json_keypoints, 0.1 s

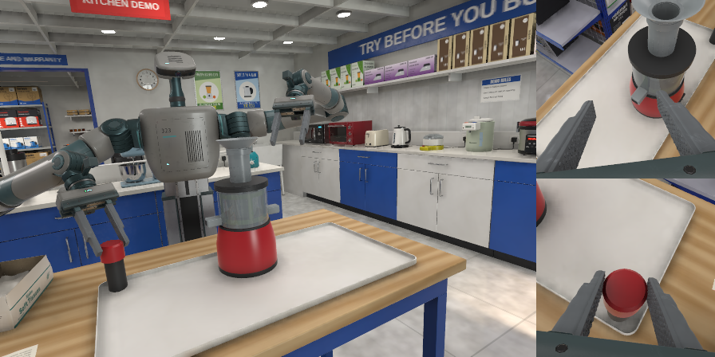R 609 -211 119, 57 36 -74, 54 -84 0, 52. L 536 287 329, 56 -43 -71, -61 -79 0, 78. Camera 1389 -41 390, -94 29 -19, 30 95 -7
{"right": {"points": [541.2, -254.4, 208.0, 589.9, -180.2, 119.5, 628.8, -241.1, 119.3]}, "left": {"points": [468.6, 339.0, 413.6, 506.1, 248.4, 328.9, 565.5, 326.1, 328.6]}}

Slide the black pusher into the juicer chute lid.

{"right": {"points": [541.7, -254.7, 223.7, 592.5, -184.3, 135.1, 626.5, -237.1, 134.9]}, "left": {"points": [468.7, 339.0, 413.6, 506.1, 248.4, 328.8, 565.6, 326.0, 328.5]}}
